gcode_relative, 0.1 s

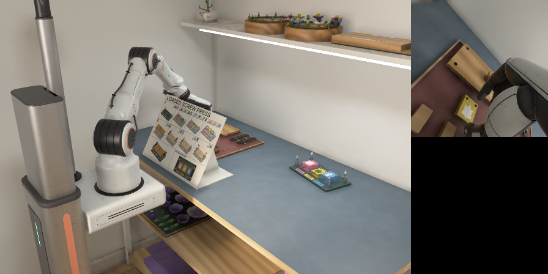R 719 383 40, 1 -21 -98, 100 -3 2, 33, tips 21 29 177, 21 104 178, 9 62 105, -14 57 94, -31 56 85. Base. Camera -477 -1168 799, 57 72 -38, 78 -62 -1

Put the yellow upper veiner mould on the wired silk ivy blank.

G91 G1 X0.4 Y0.1 Z-4.2 A0.0 B0.0 C0.0 S32.8
